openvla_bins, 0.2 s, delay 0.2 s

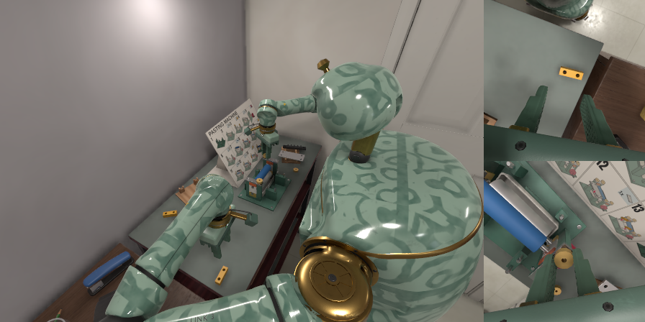R 108 -31 1003, 3 79 61, -48 -52 71, 23. L -55 235 621, 3 79 61, -40 57 -72, 44. Base. Camera 1514, -3 -79 -61

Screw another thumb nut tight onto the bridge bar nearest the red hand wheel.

128 128 128 131 200 183 35 128 128 128 128 128 128 101 128 128 128
